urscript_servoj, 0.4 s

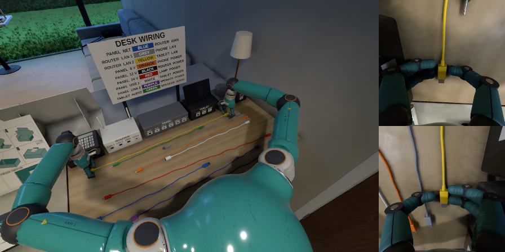R joints 103 85 -74 81 97 -84 21, 571 -425 6, 2 0 -100, 100 -1 2, 22, tips 0 -20 129, 12 18 130, -12 19 131. L joints 104 83 -75 83 97 -83 24, 576 397 1, 1 -1 -100, -100 0 -1, 22, tips 0 20 129, 12 -18 130, -12 -19 131. Torso joints 334. Base. Camera -28 170 754, 61 -33 -72, -49 -87 -1
servoj([1.7927, 1.4922, -1.2884, 1.4214, 1.7001, -1.4578, 0.3609]) # right
rq_move(211) # right
set_thumb([0.000, -0.020, 0.129]) # right
set_index([0.012, 0.018, 0.130]) # right
set_middle([-0.012, 0.019, 0.131]) # right
servoj([1.8192, 1.4482, -1.3113, 1.4403, 1.7012, -1.4532, 0.4201]) # left
rq_move(212) # left
set_thumb([0.000, 0.020, 0.129]) # left
set_index([0.012, -0.018, 0.130]) # left
set_middle([-0.012, -0.019, 0.131]) # left
set_torso([0.334])
set_base([0.000, 0.000, 0.0000])

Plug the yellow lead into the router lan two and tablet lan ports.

servoj([1.7985, 1.4637, -1.2923, 1.3778, 1.7053, -1.4821, 0.3408]) # right
rq_move(240) # right
set_thumb([0.000, -0.013, 0.129]) # right
set_index([0.012, 0.010, 0.131]) # right
set_middle([-0.012, 0.009, 0.130]) # right
servoj([1.8208, 1.4431, -1.3122, 1.4328, 1.7016, -1.4574, 0.4171]) # left
rq_move(240) # left
set_thumb([0.000, 0.013, 0.129]) # left
set_index([0.012, -0.010, 0.131]) # left
set_middle([-0.012, -0.010, 0.131]) # left
